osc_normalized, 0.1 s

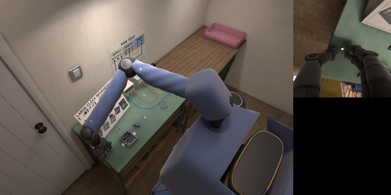R 578 246 24, -1 -15 -99, 42 -90 13, 14, tips 0 -19 176, 15 18 178, -15 18 178. Base. Camera 2 434 1233, 44 -48 -76, -74 -68 -1

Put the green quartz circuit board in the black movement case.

[0.001, 0.000, 0.012, 0.000, 0.000, 0.000, 0.80, 0.000, 0.016, -0.001, 0.000, -0.016, 0.000, 0.000, -0.007, -0.002, 0.000, 0.000, 0.000]
